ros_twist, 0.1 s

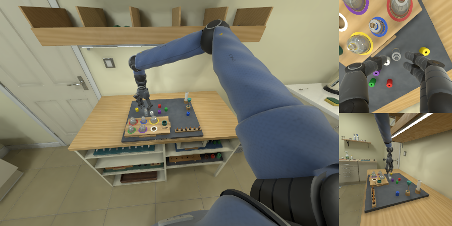R 876 -96 103, 1 2 -100, 84 53 2, 43, tips 0 -34 177, 15 32 178, -15 32 178. Base. Head -20 41. Camera 136 -33 674, 70 -26 -66, -34 -94 0

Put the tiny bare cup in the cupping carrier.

twist: {linear: {x: 0.003, y: -0.001, z: -0.127}, angular: {x: -0.03, y: -0.03, z: 0.01}}
gripper: {position: 0.035}
thumb: {thumb_x: 0.000, thumb_y: 0.024, thumb_z: 0.000}
index: {index_x: 0.000, index_y: -0.022, index_z: 0.000}
middle: {middle_x: 0.000, middle_y: -0.021, middle_z: 0.000}
cmd_vel: {linear: {x: 0.000, y: 0.000}, angular: {z: 0.00}}
head: {pan: 0.00, tilt: 0.00}
